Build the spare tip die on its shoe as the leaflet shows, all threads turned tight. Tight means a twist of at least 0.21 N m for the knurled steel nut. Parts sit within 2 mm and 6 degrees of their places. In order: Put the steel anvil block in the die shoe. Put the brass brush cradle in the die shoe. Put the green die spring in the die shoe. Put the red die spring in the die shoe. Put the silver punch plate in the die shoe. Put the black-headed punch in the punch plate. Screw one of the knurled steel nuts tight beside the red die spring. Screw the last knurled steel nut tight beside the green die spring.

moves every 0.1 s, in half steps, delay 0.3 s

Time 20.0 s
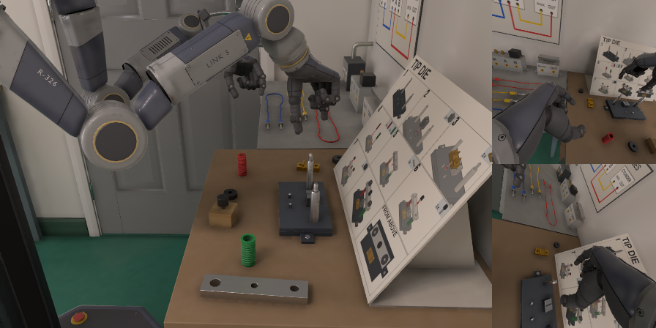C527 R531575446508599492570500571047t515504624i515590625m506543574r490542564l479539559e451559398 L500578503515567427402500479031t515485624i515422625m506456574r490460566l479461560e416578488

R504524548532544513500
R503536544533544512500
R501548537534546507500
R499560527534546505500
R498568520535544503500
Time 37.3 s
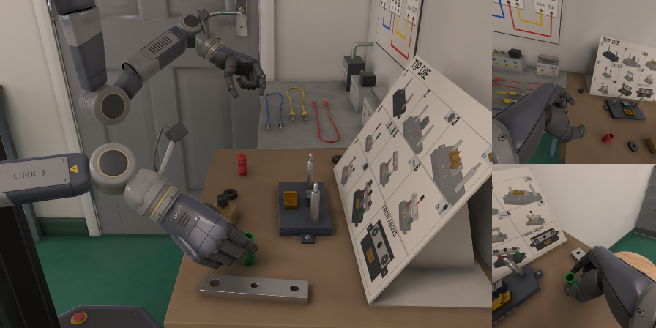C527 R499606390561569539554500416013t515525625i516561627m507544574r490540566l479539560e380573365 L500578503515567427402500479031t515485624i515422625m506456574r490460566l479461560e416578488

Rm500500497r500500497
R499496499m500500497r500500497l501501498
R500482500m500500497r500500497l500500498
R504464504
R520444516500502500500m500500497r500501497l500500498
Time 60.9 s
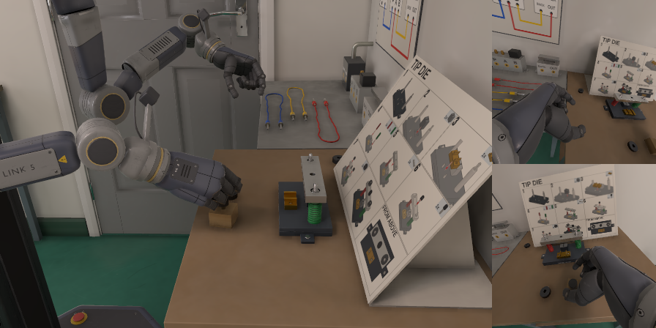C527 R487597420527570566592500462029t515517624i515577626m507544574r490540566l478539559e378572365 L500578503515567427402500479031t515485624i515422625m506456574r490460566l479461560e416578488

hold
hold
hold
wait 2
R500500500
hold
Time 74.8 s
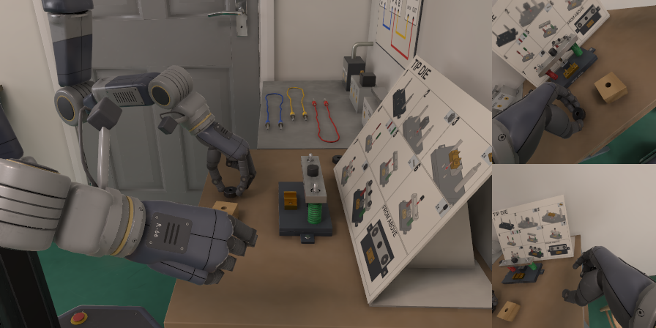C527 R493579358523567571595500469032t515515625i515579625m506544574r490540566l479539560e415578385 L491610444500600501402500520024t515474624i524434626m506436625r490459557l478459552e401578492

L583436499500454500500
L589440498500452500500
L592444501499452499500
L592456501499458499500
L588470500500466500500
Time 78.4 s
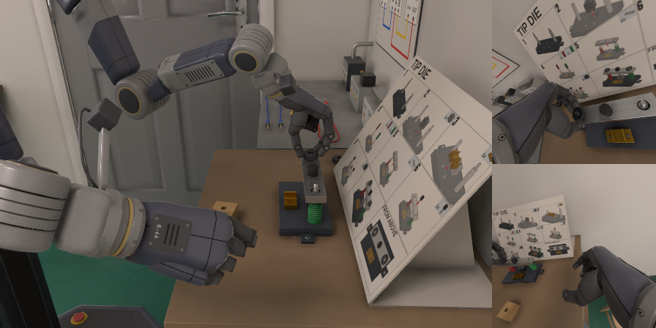C527 R493579357523567571595500469032t515515625i515579625m506544574r490540566l479539560e415578385 L531591444500600501404500470023t514473624i524434625m506437625r490457556l478458551e443568474

L499498501499514499500
L500498500499506499500
hold
L500498500500500500500
hold
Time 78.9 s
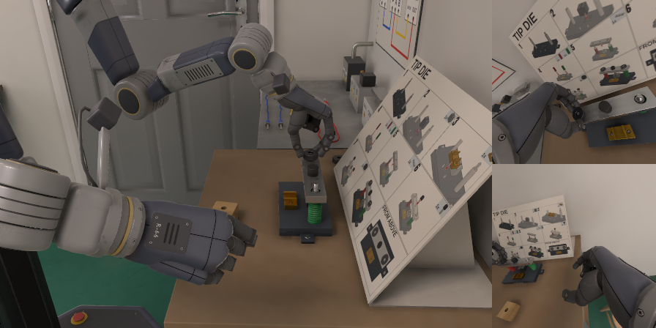C527 R493579358523567571595500469032t515515625i515579625m506544574r490540566l479539560e415578385 L531591444500600501402500479023t515473624i524434625m505437625r490457556l478458551e442569475

hold
L501502499499494499500t501494499i500504499m500501500
L503504497497486500500t501500500i500500501m500501500
L504504498497478500500t501501500i500498500m500498500
L507504501500470500500t501502500i500496500m500497500
L507502504500470500500t501502500i500495500m500495500
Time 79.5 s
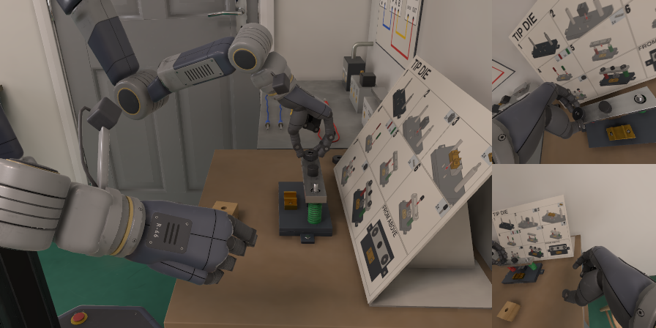C527 R492579358523567571595500469032t515515625i515579625m506544574r490540566l479539560e415578385 L531591444500600501402500478023t515474624i524434625m505437625r490457556l478458551e442569475

L509502505500476500500t501505500i500492500m500490500r500501502l500501501
L509502508500486500500t502508499i500490499m500487500r501503503l501503503
L509500511t502507499m501490500r500502506l500501504
L506500522t501505499i500496500r500501504l500500505
L508500532l501501504
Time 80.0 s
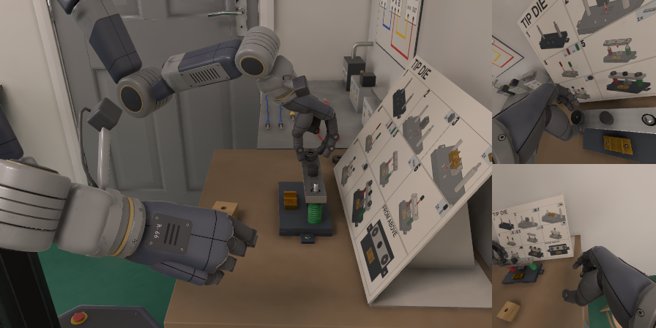C527 R493579358523567571595500469032t515515625i515579625m506544574r490540566l479539560e415578385 L533592444500600500410500457038t514482625i524428626m505431625r490457556l478458551e445566472

L517500535t499498500r500500502l501501504
L529498530t499494500r500500502
L538498509t501491500r500500502
L539498485t504489501r500500502l500500501
L523496464t507491501r500500502
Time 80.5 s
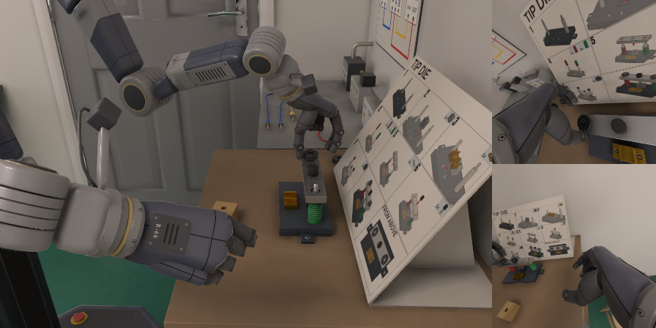C527 R492579358523567571595500469032t515515625i515579625m506544574r490540566l479539560e415578385 L536592450499600500411499455060t514496624i524421625m506421625r490460562l479461558e446566473

L500498453t509495501r500500502
L475500463t508501501
L460500482t505505501
L460502501t501508500
L467502518t497509500
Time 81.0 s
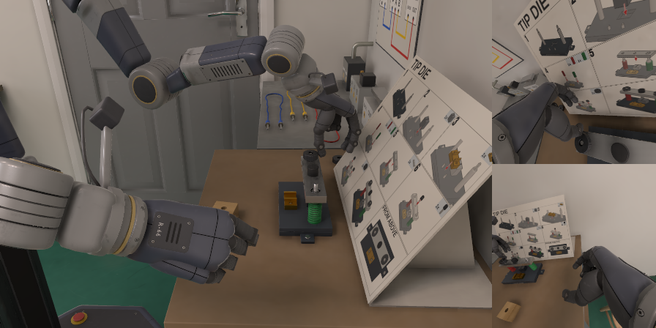C527 R493579358523567571595500469032t515515625i515579625m506544574r490540566l479539560e415578385 L544592446500600500411500455044t515479624i524421625m506421625r490460566l478461559e452561470

L480500530t493508500
L491502539t492505500
L510502539t491499500
L527500533t490493500
L539498511t492488500
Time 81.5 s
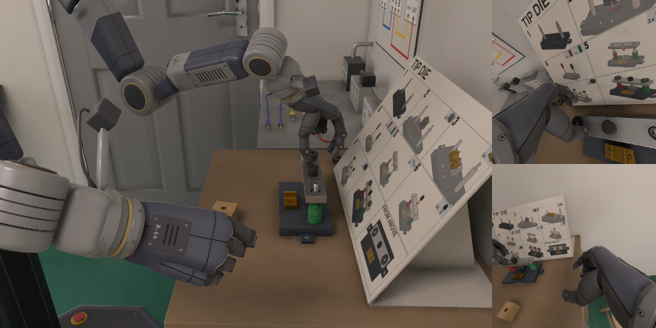C527 R492579357523567571595500469032t515515625i515579625m506544574r490540566l479539560e415578385 L536592446500600499411500455055t525491624i524421625m506421625r490460566l478461559e447566472

L539498487t498486500
L521498465t504488500
L500498453t507493500
L478498463t509500501
L461500480t508507502
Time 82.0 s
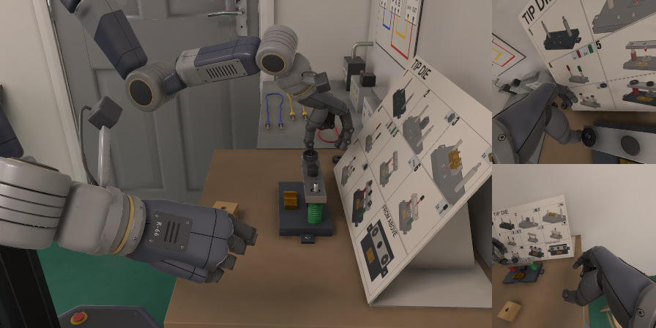C527 R493579358523567571595500469032t515515625i515579625m506544574r490540566l479539560e415578385 L542592451499600500411499455052t506488623i524421625m506421625r490460566l478461559e450563472

L459502500t505512502
L464504515t499516502
L474506531t493517501
L487506540t491514500
L507502542t490506500
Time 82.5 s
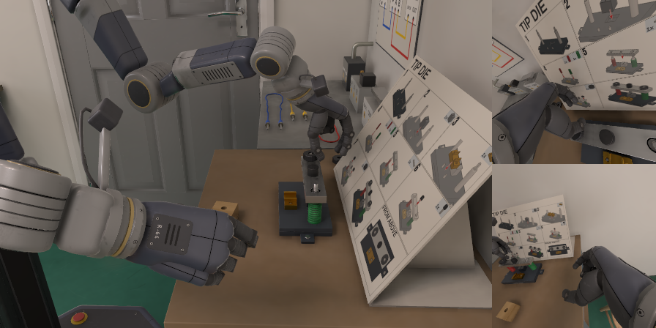C527 R493579357523567571595500469032t515515625i515579625m506544574r490540566l479539560e415578385 L539591444501600499411500455039t523474623i524421625m506421625r490460566l478461559e449564470

L527500533t489497500
L538498509t492492500
L539498487t497488500
L523498467t503487501
L501498455t509489501
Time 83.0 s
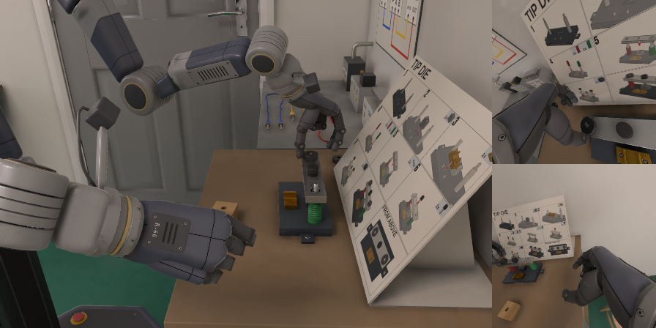C527 R492579358523567571595500469032t515515625i515579625m506544574r490540566l479539560e415578385 L538592451499600500411499455064t513500624i524421625m506421625r490460566l478461559e447566473

L477498460t511496501
L462500476t511505501
L459504497t508512502
L462504514t503518502
L470506529t496521502
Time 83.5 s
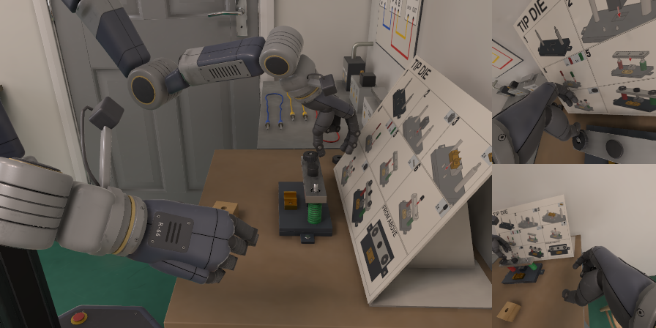C527 R493579358523567571595500469032t515515625i515579625m506544574r490540566l479539560e415578385 L542592445500600500411500455038t510474623i524421625m506421625r490460566l478461559e451562470

L483506539t493520501
L504506542t487513500
L525502534t487501500
L540500513t489494500
L542500487t495489500
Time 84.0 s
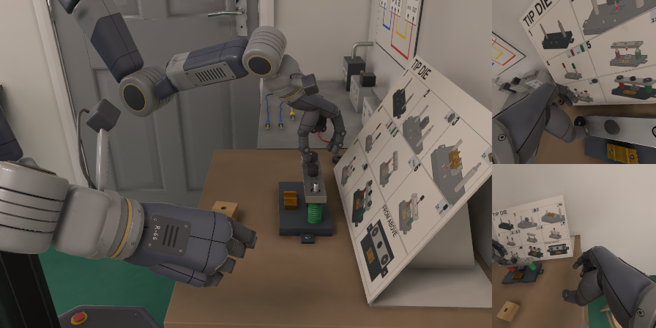C527 R492579357523567571595500469032t515515625i515579625m506544574r490540566l479539560e415578385 L536592447500600499411500455059t526495624i524421625m506421625r490460566l478461559e446566472

L524498465t502488501
L501496455t510489501
L479498461t513494502
L464500471t517503502
L459502491t513512502
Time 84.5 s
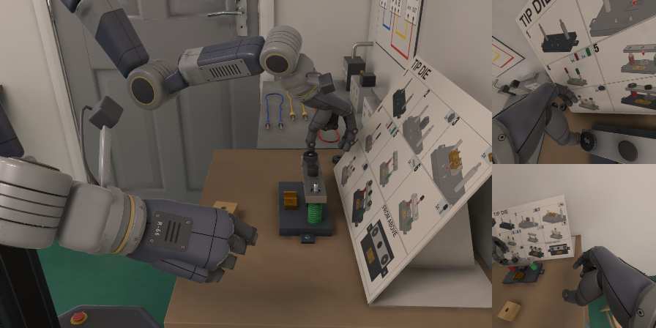C527 R493579358523567571595500469032t515515625i515579625m506544574r490540566l479539560e415578385 L543592449499600500411499455054t500490622i524421625m506421625r490460566l478461559e451562471

L461504507t508520503
L469504510t500525503
Lt495524502
Lt493517500
Lt491503500
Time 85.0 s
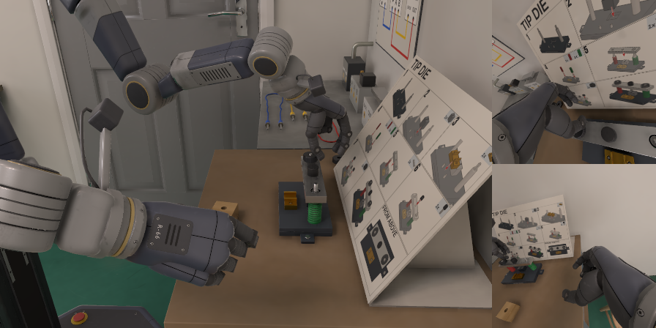C527 R493579357523567571595500469032t515515625i515579625m506544574r490540566l479539560e415578385 L538591444501600499411500455037t527473622i524421625m506421625r490460566l478461559e448565471

Lt493492500
Lt495490500
Lt498491500
Lt499491500
L500498506t499491500
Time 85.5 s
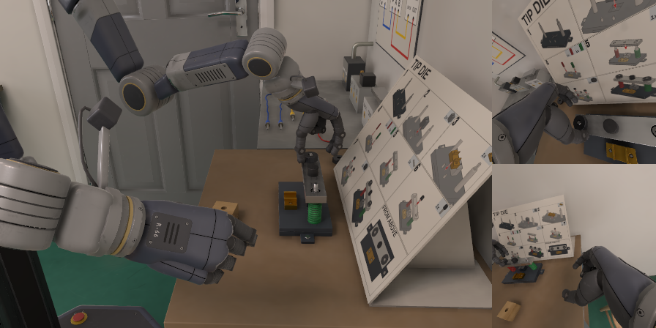C527 R493579358523567571595500469032t515515625i515579625m506544574r490540566l479539560e415578385 L536592446500600500411500455059t517494625i524421625m506421625r490460566l478461559e446565471

L502498515t499490499
L501498528t499489499
L510498536t498487499
L520498538t499485499
L517496529t502484499
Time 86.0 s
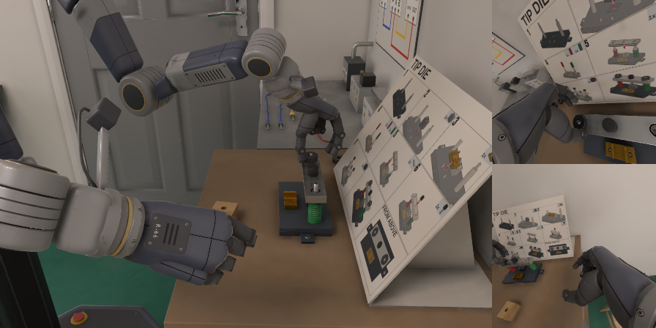C527 R492579357523567571595500469032t515515625i515579625m506544574r490540566l479539560e415578385 L535592446500600500411499455056t516492625i524421625m506421625r490460566l478461559e446566471

L501498520t504490499
L477498501t501502501
L461498477t501507501
L470498461t500507501
L491498456t500505500
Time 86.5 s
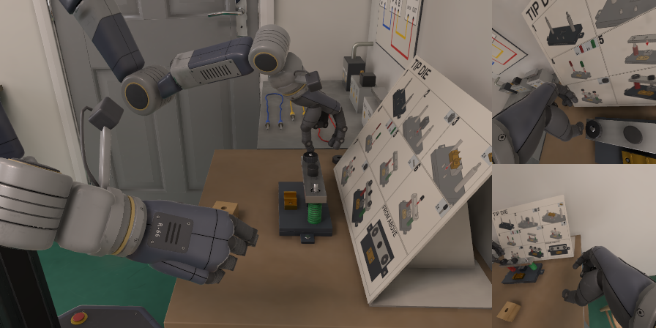C527 R493579358523567571595500469032t515515625i515579625m506544574r490540566l479539560e415578385 L538592453500600500411500455042t514477623i524421625m506421625r490460566l478461559e446566474

L510498471
L520500497
L515500519
L505498532
L510498536t500492500
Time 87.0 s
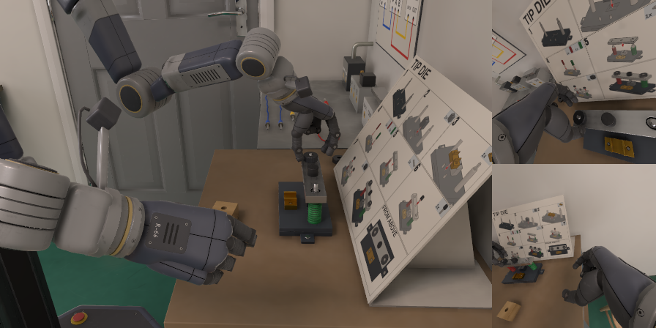C527 R492579358523567571595500469032t515515625i515579625m506544574r490540566l479539560e415578385 L534592445500600500411500455050t515486624i524421625m506421625r490460566l478461559e445566471

L520500535t499489500
L515498531t501487500
L502498521t504487500
L477500501t503494500
L461498477t500502500
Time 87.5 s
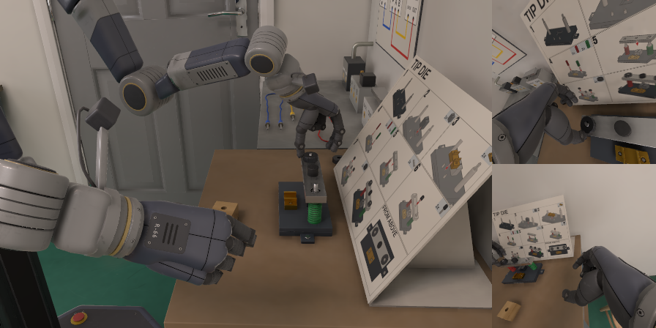C527 R492579358523567571595500469032t515515625i515579625m506544574r490540566l479539560e415578385 L537592451499600500411499455057t512493624i524421625m506421625r490460566l478461559e447566473

L469498460t500505500
L490498455
L502498469
L501500487t500501500
hold
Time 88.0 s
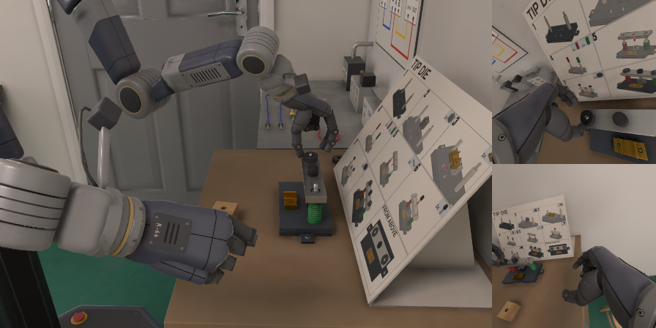C527 R492579358523567571595500469032t515515625i515579625m506544574r490540566l479539560e415578385 L532592448500600500411500455048t515483624i524421625m506421625r490460566l478461559e444568473

hold
hold
hold
L497500500501478499500t500495500i500505500m500505500
L494500500503456497500
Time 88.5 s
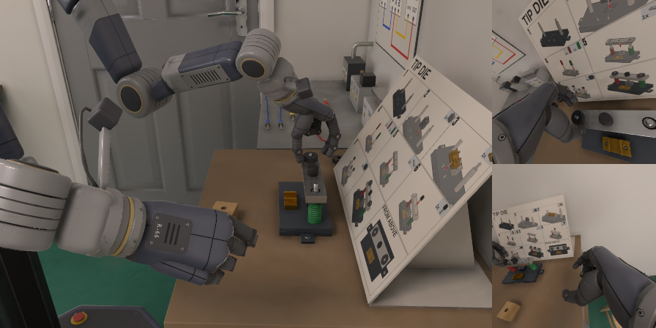C527 R493579358523567571595500469032t515515625i515579625m506544574r490540566l479539560e415578385 L533592444500600500411500455050t515485624i524421625m506421625r490460566l478461559e445566471

L494498497503448497500t500495500i500505500m500505500
L494498497501448499500t500501500i500505500m500505500
L496498499503448497500i500505500m500505500
L496498499503452497500i500505500m500505500
L497498500500470497500i500505500m500505500
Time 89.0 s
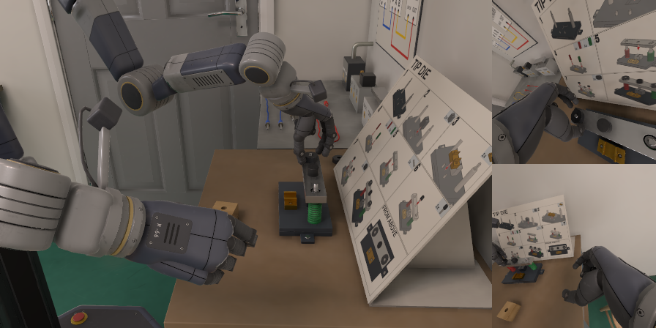C527 R493579358523567571595500469032t515515625i515579625m506544574r490540566l479539560e415578385 L532593444501600501426502433041t514482624i524426625m506426625r490460566l478461559e448563467

Li500505500m500505500
Li500505500m500505500
Lt505498500i500501500m500501500
L500498500t505483498i499507498m500506498r500500499l501500499
Lt506469493i498513495m499512494r500500497l501500497
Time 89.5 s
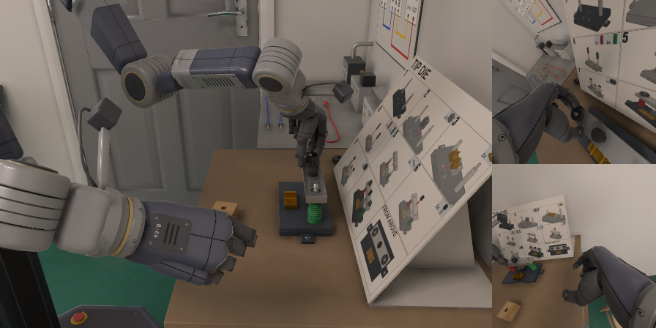C527 R492579358523567571595500469032t515515625i515579625m506544574r490540566l479539560e415578385 L531593443502600503451504413037t510485624i524433626m506433625r490460566l478461559e452557460

Lt508459487i497519493m499517492
Lt510466488r500500497l501500497
L501496496499504499500t512469489i497521493m499517493r500500497
L503496497500516500500r500500497l500500498
L503496497500532500500r500500497l500500498
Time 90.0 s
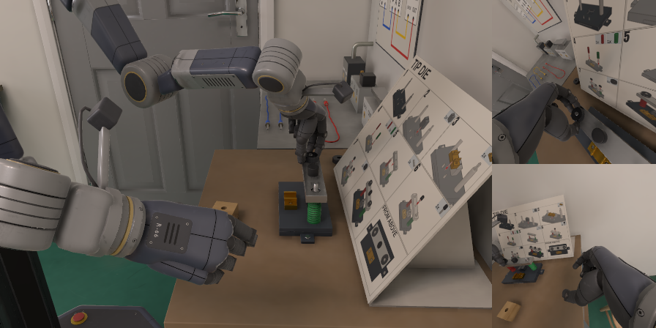C527 R493579358523567571595500469032t515515625i515579625m506544574r490540566l479539560e415578385 L531593444502600503452504413020t505472622i524437625m506438624r490460564l479461557e452558461

L503498494499540499500r500499497l500500498
L503498494497540500500
L503498494497540500500t512470488i494520492m501513494r500499498l500499498
L501498493499542499500
L501498493499542499500
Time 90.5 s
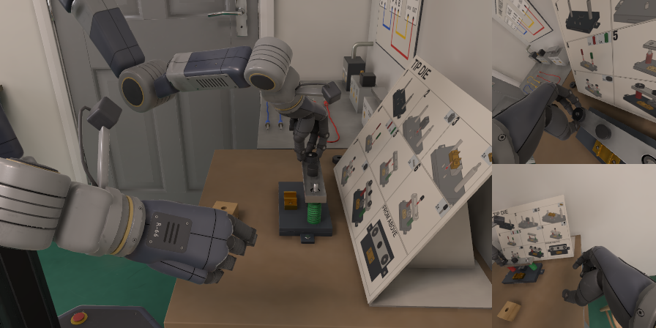C527 R492579358523567571595500469032t515515625i515579625m506544574r490540566l479539560e415578385 L531593444502600504436504423016t506471622i526438625m504442624r490460559l479461554e449561464

L501498493499542499500t511470488r500499499l500499499
L500498492499542499500
L500498492499540499500
L500498492500542500500t509470488i496522491m501511494r499499499
L498498490500542500500
